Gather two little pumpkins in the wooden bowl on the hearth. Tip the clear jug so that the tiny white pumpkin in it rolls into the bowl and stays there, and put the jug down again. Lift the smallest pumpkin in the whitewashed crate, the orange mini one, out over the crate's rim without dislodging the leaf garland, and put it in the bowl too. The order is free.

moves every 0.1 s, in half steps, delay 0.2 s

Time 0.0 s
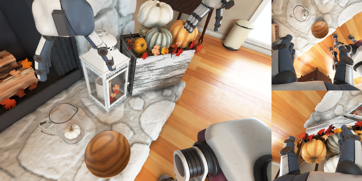C547 R583556407500600500402500478126t500425645i523574647m500574647r477574647e641449383 L472552312500600500598500522126t500576645i523426647m500426647r477426647e523455359

hold
R500512500e492502499 L500508500e499514508
R502532499497500500500e477510501 L500526500497500500500e497544521
R500550497496500498500e470518502 L500542500496500498500e490566532
R500548500e471518503 L500544500e485568531
R498532501e476510500 L500536500e484556527
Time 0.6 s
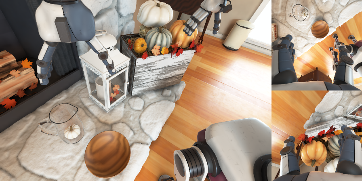C547 R583563407500600498402500478126t500425645i523574647m500574647r477574647e637452383 L472557312501600498598500522126t500576645i523426647m500426647r477426647e523464363

R500512503504500502500e484498493 L500522500504500502500e486536517
R500498503e488492489
L500500500503500500500
hold
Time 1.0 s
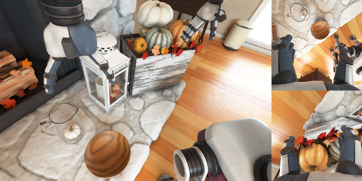C547 R583567408500600500402500478126t500425645i523574647m500574647r477574647e633452382 L472562312500600500598500522126t500576645i523426647m500426647r477426647e520472367

L500502500
R500504500500500500500
L500502500501498502500
L498514501502494506500
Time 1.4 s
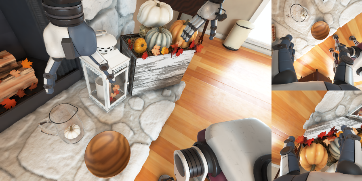C547 R583567408500600500402500478126t500425645i523574647m500574647r477574647e633452382 L472562312500600500598500522126t500576645i523426647m500426647r477426647e520472367

L494534505505488512500
L489560509508478519500
L485580510513468528500
L482596513517460533500e487572509
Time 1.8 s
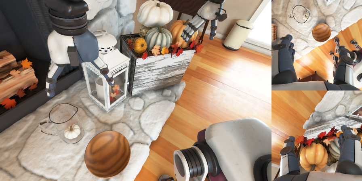C547 R583567407500600500402500478126t500425645i523574647m500574647r477574647e632452382 L471570314491600504595507531126t500576645i523426647m500426647r477426647e518475368

L482606513522458534500e489594509
L484608512526458536500e494610505
L484608509527460538500e500618500
L488610508531462539500e510628494
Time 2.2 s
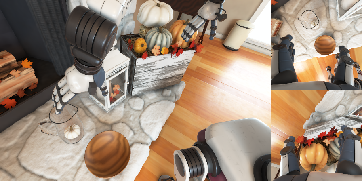C547 R583567407500600500402500478126t500425645i523574647m500574647r477574647e633452382 L466591317465593512577521560126t500576645i523426647m500426647r477426647e516494369

L491612508535464541500e518634484
L497612505538466541500e525638474
L501614504539468543500e528636462
L502614506541470544500e529632448
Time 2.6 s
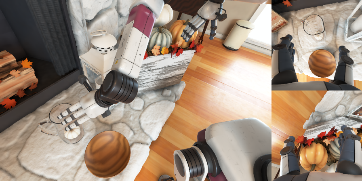C547 R583567407500600500402500478126t500425645i523574647m500574647r477574647e633452382 L463615318436575519551522583126t500576645i523426647m500426647r477426647e519521366

L502610506541472544500e527624437
L502600506538476541500e524612429
L504584507531480534500
L502558506522488523500
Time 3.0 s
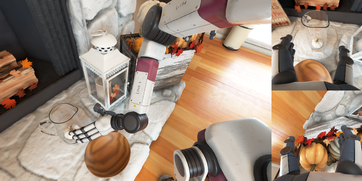C547 R583567407500600500402500478126t500425645i523574647m500574647r477574647e633452382 L463637320413544521527509596126t500576645i523426647m500426647r477426647e525548353

L500534503513494512500
L501516502507498505500
hold
L500500500
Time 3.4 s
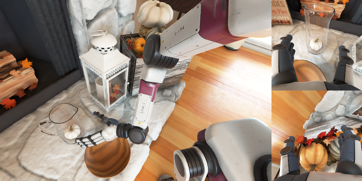C547 R583567407500600500402500478126t500425645i523574647m500574647r477574647e633452382 L463646320407531519520500598126t500576645i523426647m500426647r477426647e526557345

hold
L497502500
L489504502
L475508505
L458514510
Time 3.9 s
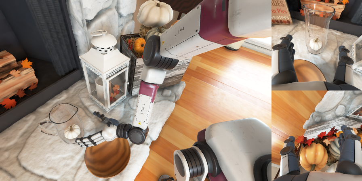C547 R583567407500600500402500478126t500425645i523574647m500574647r477574647e632452382 L462646321407531519520500598126t500576645i523426647m500426647r477426647e526557344

L444522511t500495500i500505500m500505500r500505500
L439526512t500491501i500506501m500506501r500506501
L441526511t500492502i500504501m500504501r500504501
L444520511499500498500t500498500i500502500m500502500r500502500
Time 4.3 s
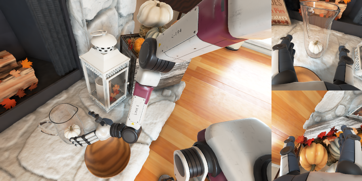C547 R583567407500600500402500478126t500425645i523574647m500574647r477574647e633452382 L452650323407531519520500598126t500573645i523429647m500429647r477429647e521560339

L451518510t500498499i500503499m500503499r500503499
L460514508
L467510507t500498499i500503499m500503499r500503499
L478508505t500499500i500501500m500501500r500501500
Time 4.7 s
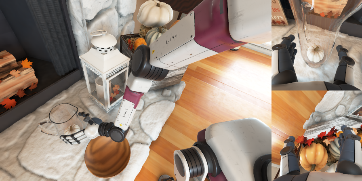C547 R583567407500600500402500478126t500425645i523574647m500574647r477574647e633452382 L440654325407531519520500598116t500567646i523434647m500434647r477434647e516562332

L486506502t500489503i500507502m500507502r500507502
Lt500499500i500501500m500501500r500502500
Lt500494501i500504501m500504501r500504501
Lt500490501i500505500m500505500r500507501
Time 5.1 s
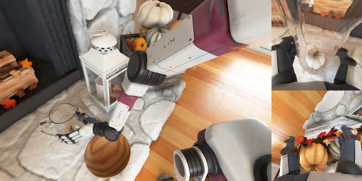C547 R583567407500600500402500478126t500425645i523574647m500574647r477574647e633452382 L436656326407531519520500598109t500564646i523437647m500437647r477436647e515563329

Lt500484502i500508501m500509501r500510502
L500500500t500477502i500511501m500512501r500514502
L500496500t500476502m500513502r500515502
L500486500t500474501i500512501m500515502r500518502
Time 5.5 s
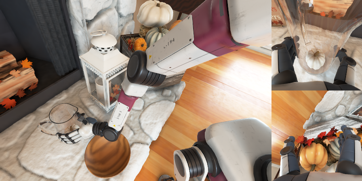C547 R583567407500600500402500478126t500425645i523574647m500574647r477574647e632452382 L436656326407531519520500598106t500562646i523442648m500439647r477437647e515563330

L500472500t500473501
L498462501m500516501e500476537
L500464500e503478531
L500476500e501486520
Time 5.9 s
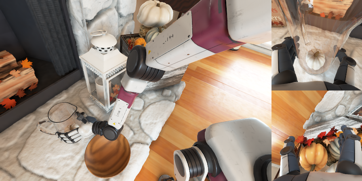C547 R583567407500600500402500478126t500425645i523574647m500574647r477574647e633452382 L437651326407532519521500598105t500561646i523442648m500439647r477437647e514559335

L500486500
hold
hold
L502494496494504505500
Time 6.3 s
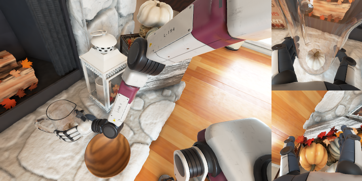C547 R583567407500600500402500478126t500425645i523574647m500574647r477574647e632452382 L437649326407532519520500598105t500562646i523442648m500439647r477437647e514558337

L505492490485510507500
L510490481475520511500
L513486473465528517500
L517484464457532521500
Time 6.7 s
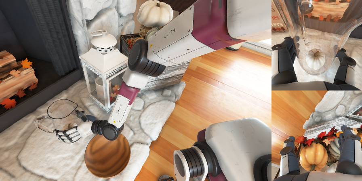C547 R583567407500600500402500478126t500425645i523574647m500574647r477574647e633452382 L438648324408530524528511595105t500562646i523442648m500439647r477437647e516559336

L521484463454536523500
L524486461456536525500
L526486457457534527500
L526488457457534529500
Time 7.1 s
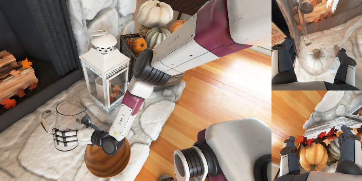C547 R583567407500600500402500478126t500425645i523574647m500574647r477574647e633452382 L442645316412525540547550572105t500562646i523443648m500440647r477438647e521565331

L528488455458536531500
L528488455461536531500
L526490457461534531500
L524492458461534534500t500472501i500509501m500513502r500515502
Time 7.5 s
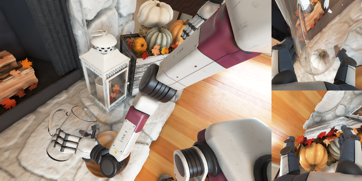C547 R583567407500600500402500478126t500425645i523574647m500574647r477574647e633452382 L448643308419521554549576543105t500563646i523444648m500441647r477439647e526572320

L526494457461536534500
L526498457462534533500
L524502461463534534500
L523506465465532533500
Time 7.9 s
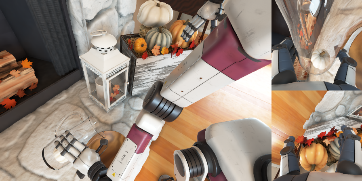C547 R583567407500600500402500478126t500425645i523574647m500574647r477574647e633452382 L454643299430521568534594506105t500564645i523444648m500441647r477439647e529577307

L521508466468530530500
L516506476477522522500
L510502484486514515500
L505500493494506508500e506502482
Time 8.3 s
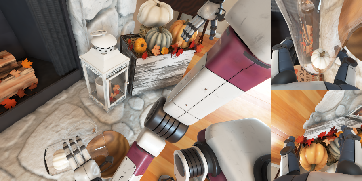C547 R583567407500600500402500478126t500425645i523574647m500574647r477574647e633452382 L458645292441524577512597479105t500564645i523444648m500441647r477440647e530579295

Le505502490
hold
hold
L503496500500500506500
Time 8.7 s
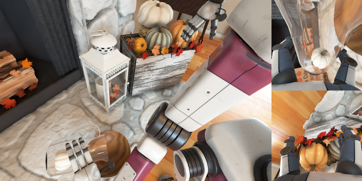C547 R583567407500600500402500478126t500425645i523574647m500574647r477574647e632452382 L459645292442524578508597476105t500564645i523444648m500441647r477440647e531579293

L507494502498500510500
L511492504496498514500
L515492505494498518500
L517494504493500522500
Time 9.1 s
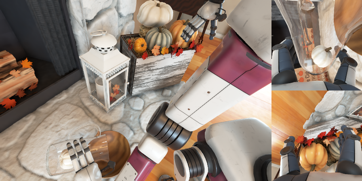C547 R583567407500600500402500478126t500425645i523574647m500574647r477574647e632452382 L460645292441522577502596474105t500564645i523444648m500441647r477440647e532579294

L518494506494500521500
L517496504496500520500
L517496504496500520500
L517498504496500520500
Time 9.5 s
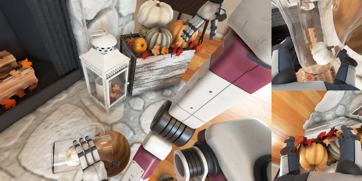C547 R583567407500600500402500478126t500425645i523574647m500574647r477574647e632452382 L463644293437517576488594469105t500564645i523444648m500441647r477439647e535579295

L516498507494500518500
L515498505494500518500
L515496505494500518500
L515494503494500518500
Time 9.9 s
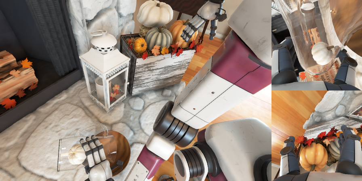C547 R583567407500600500402500478126t500425645i523574647m500574647r477574647e632452382 L467644294435512575475590465105t500564645i523444648m500441647r477439647e537580295

L515490505494500518500
L515490505494500518500
L515492505496500517500
L514492504496500517500i500507501m500512501r500513501
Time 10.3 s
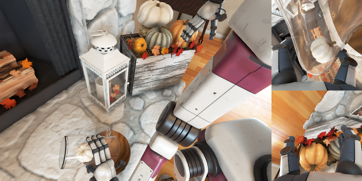C547 R583567407500600500402500478126t500425645i523574647m500574647r477574647e632452382 L470643296434507575464585461105t500564645i523444648m500441647r477439647e539580296

L513492502497500515500
L510494502496500511500
L507496502498500507500
hold
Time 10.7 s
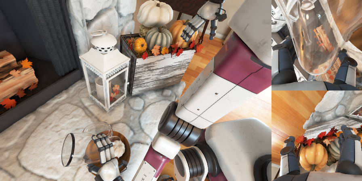C547 R583567407500600500402500478126t500425645i523574647m500574647r477574647e632452382 L473642296433502575455579458105t500564645i523444648m500441647r477439647e540580296

hold
hold
hold
hold
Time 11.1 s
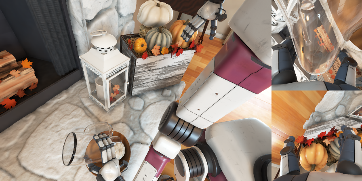C547 R583567407500600500402500478126t500425645i523574647m500574647r477574647e632452382 L473642296433502575454578458105t500564645i523444648m500441647r477439647e540580296

hold
L500496500
hold
hold
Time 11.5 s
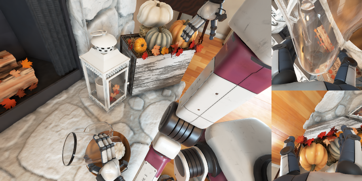C547 R583567407500600500402500478126t500425645i523574647m500574647r477574647e632452382 L473642296433502575454578458105t500564645i523444648m500441647r477439647e540580296

hold
L493492498
L486486496
L475478492
L467470489t500470501i500508500
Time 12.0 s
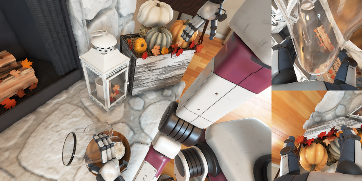C547 R583567407500600500402500478126t500425645i523574647m500574647r477574647e632452382 L472641296433502575454578458105t500564645i523444648m500441647r477439647e539580296

L459470486502500493500e485500505
L454476484506500482500e483500502
L452490484513500465500e476498497
L451502486518500453500
